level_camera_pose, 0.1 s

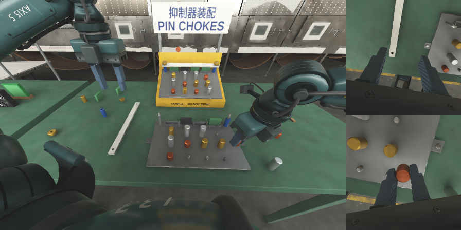R 201 290 221, -7 98 16, 93 0 38, 21. L -182 158 328, -1 100 1, 99 1 -11, 51. Base. Head 23 40. Camera 1217, 0 64 77, 100 0 0
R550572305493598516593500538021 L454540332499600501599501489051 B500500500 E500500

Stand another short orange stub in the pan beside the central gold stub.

R538571302492598516590501543000
